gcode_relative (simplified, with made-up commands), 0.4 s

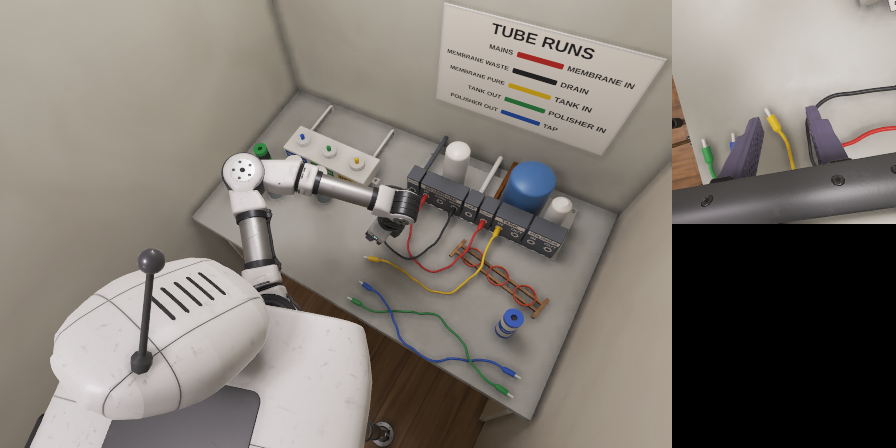R 611 -125 960, 16 38 -91, 91 -42 -1, 44. Base. Camera 105 -271 1993, 43 22 -87, 20 -97 -15

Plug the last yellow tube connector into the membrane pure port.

G91 G1 X-20.3 Y3.8 Z-58.2 A0.0 B-0.1 C-3.4 S36.9
